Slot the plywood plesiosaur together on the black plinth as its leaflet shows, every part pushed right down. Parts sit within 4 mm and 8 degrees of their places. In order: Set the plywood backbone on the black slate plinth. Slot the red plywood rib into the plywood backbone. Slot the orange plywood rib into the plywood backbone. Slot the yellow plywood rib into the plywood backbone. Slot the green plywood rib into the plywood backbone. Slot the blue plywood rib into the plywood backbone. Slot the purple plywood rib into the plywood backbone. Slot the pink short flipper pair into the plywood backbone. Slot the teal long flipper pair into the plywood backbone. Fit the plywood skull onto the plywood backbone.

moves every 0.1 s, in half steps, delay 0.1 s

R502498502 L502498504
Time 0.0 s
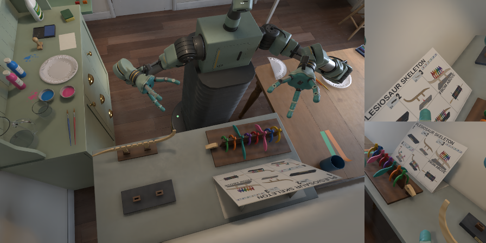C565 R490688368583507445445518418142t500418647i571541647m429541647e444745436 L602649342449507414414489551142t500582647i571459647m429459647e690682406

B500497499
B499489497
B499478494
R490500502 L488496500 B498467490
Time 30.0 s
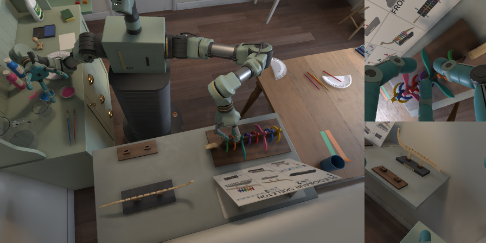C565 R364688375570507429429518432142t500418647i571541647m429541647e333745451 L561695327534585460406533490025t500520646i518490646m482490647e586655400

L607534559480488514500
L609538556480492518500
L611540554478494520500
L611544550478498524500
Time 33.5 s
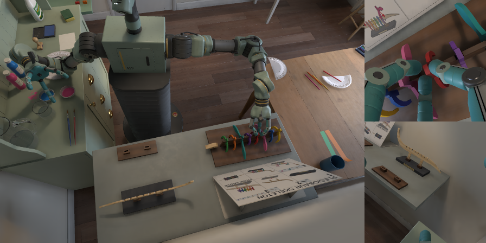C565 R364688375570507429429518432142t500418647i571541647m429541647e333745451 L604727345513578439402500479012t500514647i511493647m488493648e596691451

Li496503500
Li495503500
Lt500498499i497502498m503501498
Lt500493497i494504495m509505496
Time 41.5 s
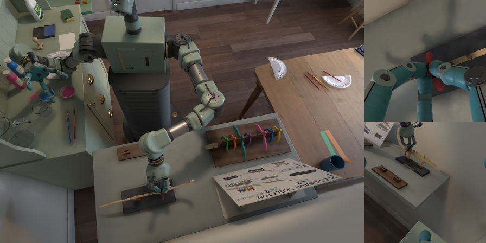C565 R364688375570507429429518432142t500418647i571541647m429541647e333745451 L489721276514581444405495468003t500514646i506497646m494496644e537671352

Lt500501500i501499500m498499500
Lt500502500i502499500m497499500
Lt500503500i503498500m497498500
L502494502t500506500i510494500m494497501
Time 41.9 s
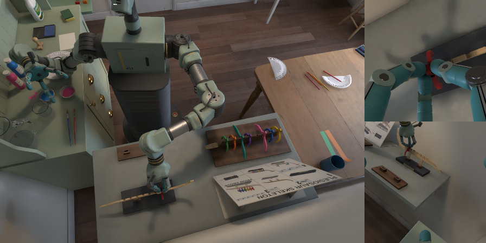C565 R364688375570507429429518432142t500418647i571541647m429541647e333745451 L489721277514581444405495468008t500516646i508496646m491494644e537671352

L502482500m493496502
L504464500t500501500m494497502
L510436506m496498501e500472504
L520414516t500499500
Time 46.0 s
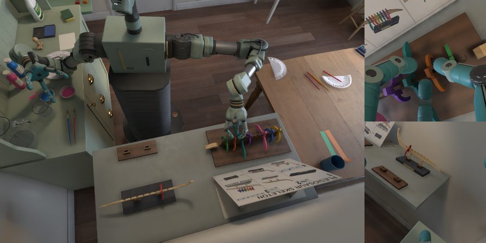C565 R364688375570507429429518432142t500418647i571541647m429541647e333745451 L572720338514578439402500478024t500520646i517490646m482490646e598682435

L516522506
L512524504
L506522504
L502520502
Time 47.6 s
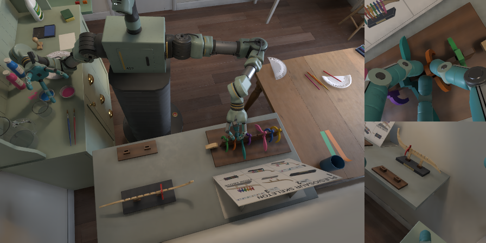C565 R364688375570507429429518432142t500418647i571541647m429541647e333745451 L575727338513578439402500479010t500516647i509494647m489494646e598683438

Li496503500m504502500
Lt500499500i496502500m504502500
Li499501500m504503500
Lt500496498i495503497m503502498
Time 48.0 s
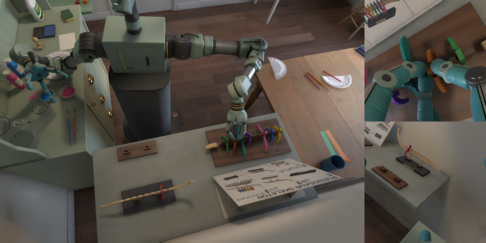C565 R364688375570507429429518432142t500418647i571541647m429541647e333745451 L575727338513578439402500479006t500516647i506496648m492496647e598683438

Lt500491495i488507492m510506493
Lt500485493i482510487m516509488
Lt500485493i481511486m518510487
L500494502
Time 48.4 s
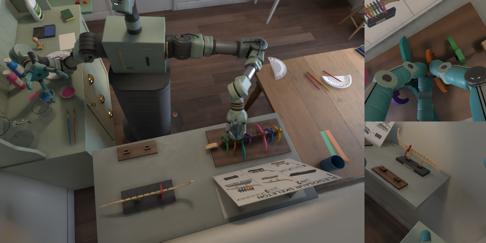C565 R364688375570507429429518432142t500418647i571541647m429541647e333745451 L575727338513578439402500479002t500514646i505497646m494497646e598683438

L500480502t500486493
L500458502
L500428502
L498404502
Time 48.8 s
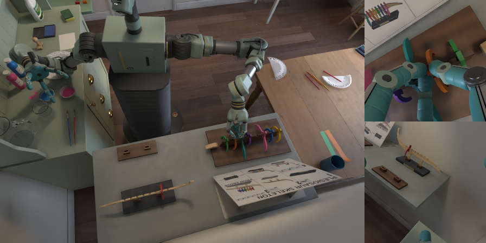C565 R364688375570507429429518432142t500418647i571541647m429541647e333745451 L575721338513578438402500479002t500514646i505497646m494497646e598682437

L496386500
L490378498
L480376490
L466380478e491452432
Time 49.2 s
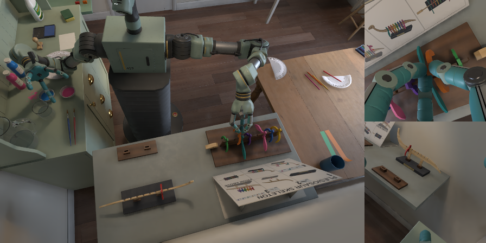C565 R364688375570507429429518432142t500418647i571541647m429541647e333745451 L574702338513578438402500479002t500514646i505497646m494497646e598680434

L445394463
L427410451
L411438441
L401458435502498500500
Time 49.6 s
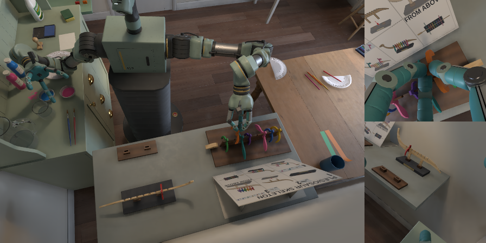C565 R364688375570507429429518432142t500418647i571541647m429541647e333745451 L564684331513578439402500479002t500514646i505497646m494497646e595670419

L395478431
L393490431
L395496431
L395496431500500500500
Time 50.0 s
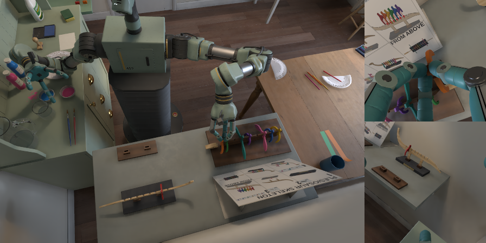C565 R364688375570507429429518432142t500418647i571541647m429541647e333745451 L545680317513579440402500478002t500514646i505497646m494497646e587660399

L395496431
L395498429500498500500
L395498429
L395498429
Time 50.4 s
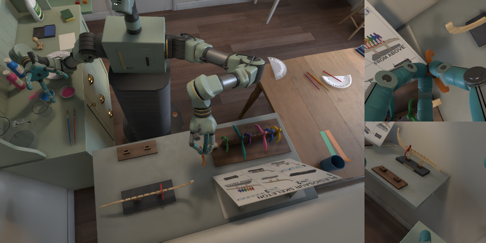C565 R364688375570507429429518432142t500418647i571541647m429541647e333745451 L526680304514579441403500477002t500514646i505497646m494497646e573654381

L395496431500500500500
L395496431
L397498431500500502500
L397500433500500502500
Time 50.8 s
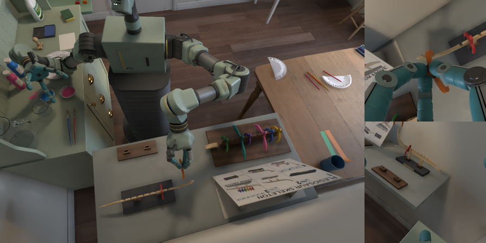C565 R364688375570507429429518432142t500418647i571541647m429541647e333745451 L504680289514580441403500477002t500514646i505497646m494497646e550650364

L403512435
L411528441500500500500
L431550453
L450566465
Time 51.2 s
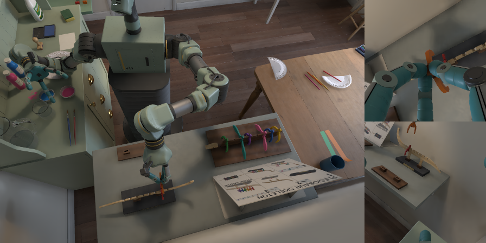C565 R364689375570507429429518432142t500418647i571541647m429541647e333745451 L488684278514580442403500477002t500514646i505497646m494497646e536651356

L470578480
L484584492
L496584498
L500580502e506542492
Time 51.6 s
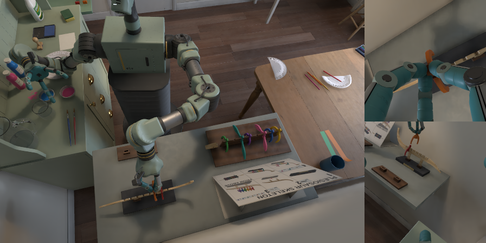C565 R364688375570507429429518432142t500418647i571541647m429541647e333745451 L482699274514580442403500477002t500514646i505497646m494497646e529659352

L502566502e502528494
L502550504e502522496
L502526504e500518496
hold
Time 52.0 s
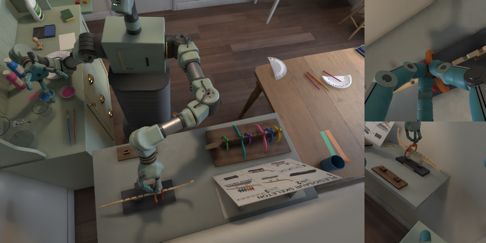C565 R364688375570507429429518432142t500418647i571541647m429541647e333745451 L482711274514580442403500477002t500514646i505497646m494497646e530665351

L502500502
hold
L502498502
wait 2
L504496504500498500500
L506496504
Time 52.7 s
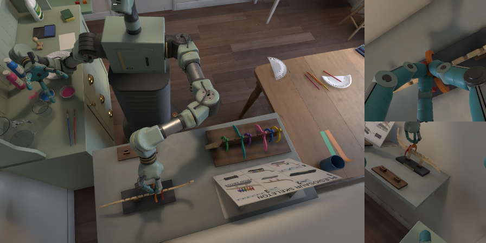C565 R364689375570507429429518432142t500418647i571541647m429541647e333745451 L482711274514580442403500477002t500514646i505497646m494497646e531666350

hold
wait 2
L502498502
L502502502500498500500
L502508502500496502500
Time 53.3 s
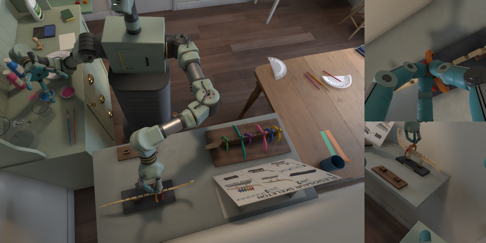C565 R364688375570507429429518432142t500418647i571541647m429541647e333745451 L483711274515580442403500476002t500514646i505497646m494497646e531666350

L502512504500494502500
L502512504
L502510504
L502510502
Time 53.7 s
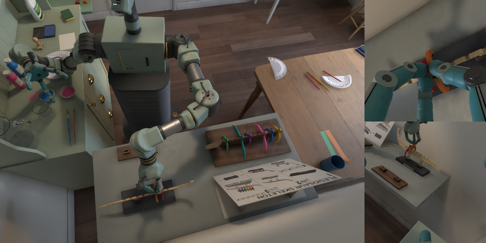C565 R364689375570507429429518432142t500418647i571541647m429541647e333745451 L483714274516580442404500473002t500514646i505497646m494497646e530667350

L502510502
L502512502
L502512504
L502510504
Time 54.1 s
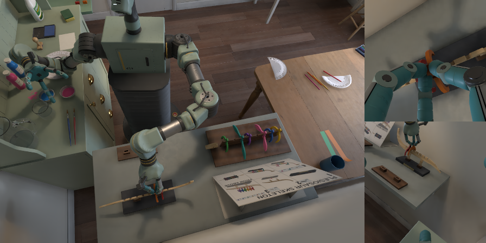C565 R364688375570507429429518432142t500418647i571541647m429541647e333745451 L482716274516580442404500473002t500514646i505497646m494497646e530669350

L502510504
L502510504
L502512504
L502510502e498502500
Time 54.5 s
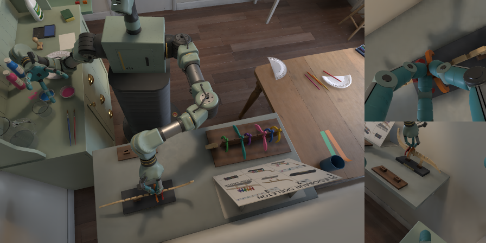C565 R364688375570507429429518432142t500418647i571541647m429541647e333745451 L482719274516580442404500473002t500514646i505497646m494497646e531671350

L502512502e496496500
L502508502
L502504504
hold
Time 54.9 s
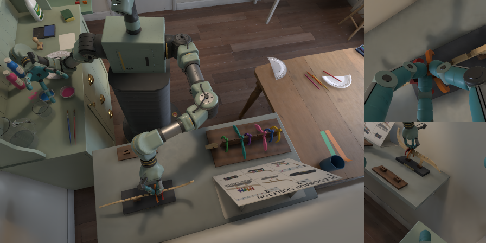C565 R364689375570507429429518432142t500418647i571541647m429541647e333745451 L482721274516580442404500473002t500514646i505497646m494497646e531670350

hold
Lt500487493i482510487m516509488
L502496504t500494497i491505495m508505495
L500494506t500501500i500500501m500500501
Lt500502500i501499500m499499500
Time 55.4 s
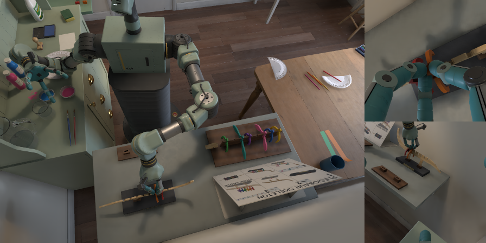C565 R364688375570507429429518432142t500418647i571541647m429541647e333745451 L482721275516580442404500473003t500514646i505497647m494496646e531670350

L502494504t500502500i502499500m498499500
Lt500503500i503498499m497498499
L502494502t500507500i511494500m491495500
L502482500i510494500
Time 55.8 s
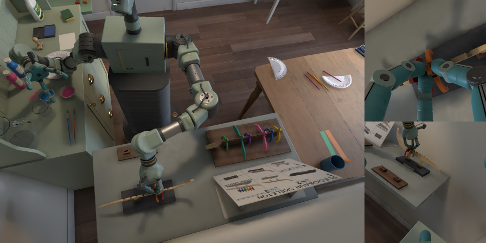C565 R364688375570507429429518432142t500418647i571541647m429541647e333745451 L482721275516580442404500473008t500517646i508496647m492495646e531670350

L504464500t500502500m493496501
L510434502t500498500
L520410510m498499500
L542402523
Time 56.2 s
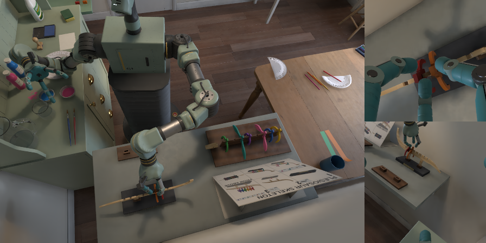C565 R364689375570507429429518432142t500418647i571541647m429541647e333745451 L483713275516580442404500473025t500521647i517490647m483490647e531663351

L565412537498502500500
L591438547
L605464553
L613486558
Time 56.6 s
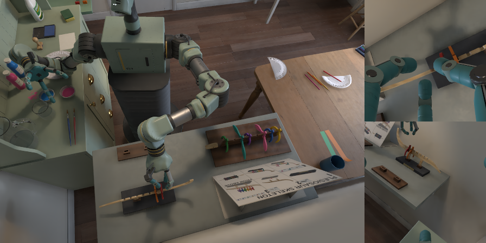C565 R364689375570507429429518432142t500418647i571541647m429541647e333745451 L493700280515580441403499474025t500520646i517490647m482490647e541657356

L613496560500500500500
L613498560498502498500
L613498560
L613498560
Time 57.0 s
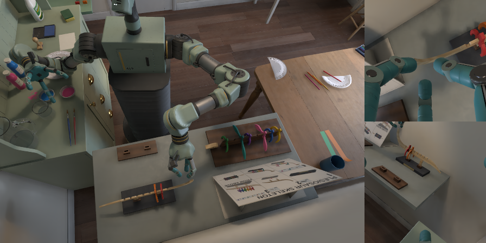C565 R364688375570507429429518432142t500418647i571541647m429541647e333745451 L513698290515579441403499475025t500520646i517490647m482490647e560656368

L613498560500500500500
L613498560
L613498560498502500500
L613498560
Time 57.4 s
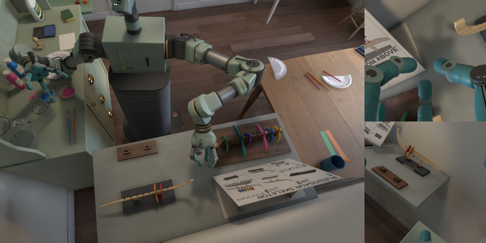C565 R364688375570507429429518432142t500418647i571541647m429541647e333745451 L534698301515579440403500475025t500520646i517490647m482490647e577660383

L613498560
L613498560
L611498560498500500500
L611498560
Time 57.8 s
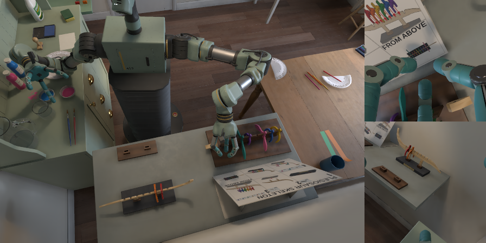C565 R364688375570507429429518432142t500418647i571541647m429541647e333745451 L557698313514578439403499476025t500520646i517490647m482490647e591667406

L611500560498502498500
L611500560
L611498560
L611498560498500500500
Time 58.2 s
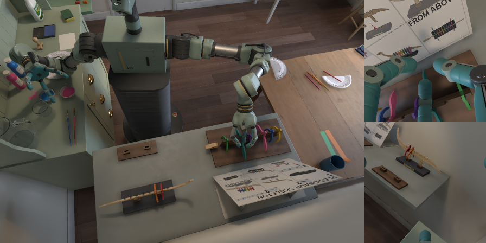C565 R364688375570507429429518432142t500418647i571541647m429541647e333745451 L575698322514577438403500477025t500520646i517490647m482490647e596673419

L611498560
L611498560
L611496560498502498500
L611498558
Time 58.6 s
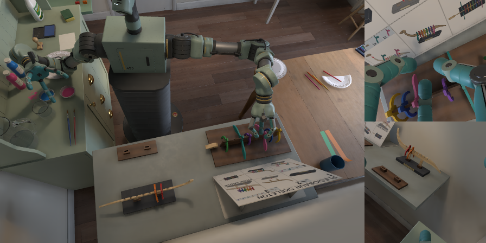C565 R364688375570507429429518432142t500418647i571541647m429541647e333745451 L596699332514577437403499478025t500520646i517490647m482490647e598679434

L609500558
L605508557
L599518555498500500500e496522534
L585538547e496526534
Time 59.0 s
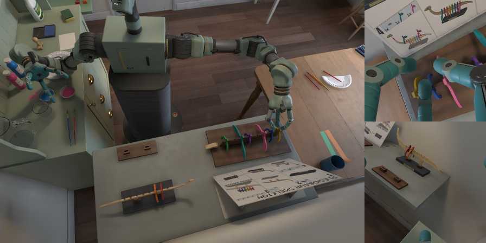C565 R364688375570507429429518432142t500418647i571541647m429541647e333745450 L618700344514576437402500479025t500520646i517490647m482490647e598684445

L569556539e496526530
L548572527
L528578516500500498500
L512570510
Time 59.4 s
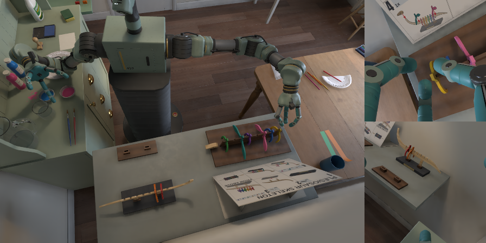C565 R365688375570507429429518432142t500418647i571541647m429541647e333745450 L630709350513576436402499479025t500520646i517490647m482490647e597688448

L502554506
L498530504
L498512502
hold
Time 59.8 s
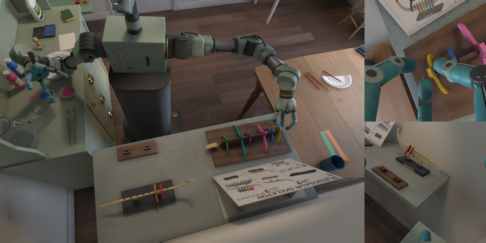C565 R365688375570507429429518432142t500418647i571541647m429541647e333745451 L632720351514576436402500479025t500520646i517490647m482490647e596690452

hold
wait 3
L496494500
hold
hold
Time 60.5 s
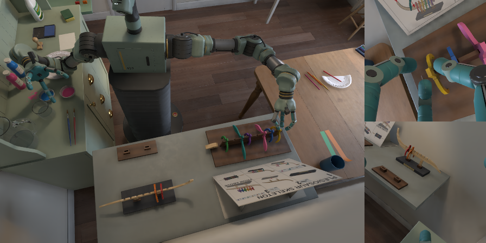C565 R365688375570507429429518432142t500418647i571541647m429541647e333745451 L632720351514576436402500479025t500520646i517490647m482490647e596690452

L496496502
hold
hold
L508510506
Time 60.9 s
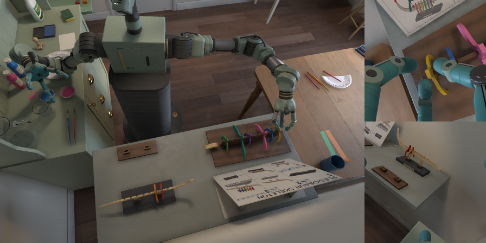C565 R365688375570507429429518432142t500418647i571541647m429541647e333745451 L631720350514576436402500479025t500520646i517490647m482490647e596690452

L514524508
L514532508
L508532504
L502520502e498512502
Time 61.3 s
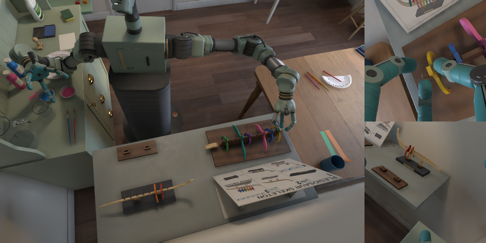C565 R365688375570507429429518432142t500418647i571541647m429541647e333745451 L633725351514576436402500479025t500520646i517490647m482490647e596690452

Le498510502
hold
Lt500496500i496503500m503502500
Lt500495500i495503500m504503500
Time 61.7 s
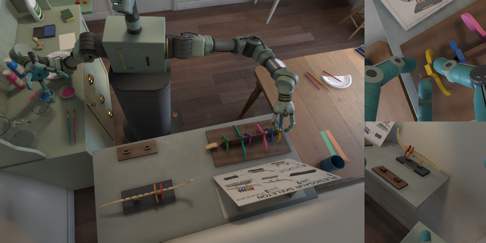C565 R365688375570507429429518432142t500418647i571541647m429541647e333745451 L634727351514575436402500479025t500520646i517490647m482490647e596692452

Lt500495500i495503500m504503500
Lt500495500i495503500m504503500
Lt500495500i495503500m505502500
Lt500501500i495503500m502501500
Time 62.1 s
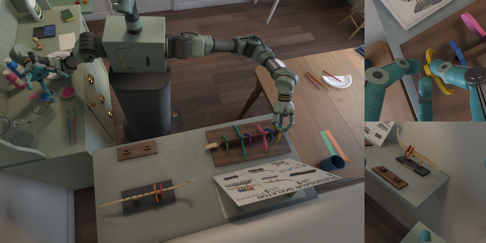C565 R365688375570507429429518432142t500418647i571541647m429541647e333745451 L634727351514575436402500479014t500515647i512493647m486493647e596692452

Lt500501499i495503499m500500499
Lt500497499i498501499m503501499
Lt500490496i493504495m510505495
Lt500485494i486508490m517509491
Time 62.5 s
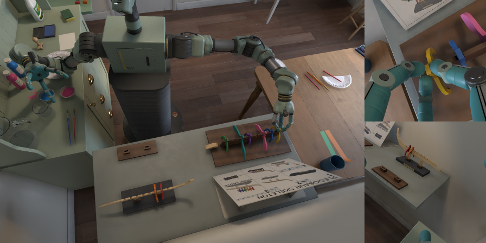C565 R365688375570507429429518432142t500418647i571541647m429541647e333745451 L634727351514576436402500479010t500515647i507495647m487493647e596692452

L500494502t500483491i483511487m520511487
L500478502t500486493i488510491m511507493
L500458504t500489495i491508494m509506495
L500428504t500488494i490509493m511507493
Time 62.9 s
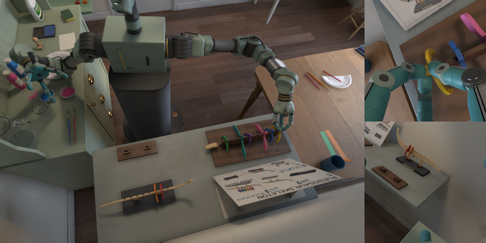C565 R364688375570507429429518432142t500418647i571541647m429541647e333745451 L634726351514576436402500479002t500512646i505495645m493496644e596691452

L498406502t500489494i491509493m509506494
L496386500
L490376498i491508494
L480372492
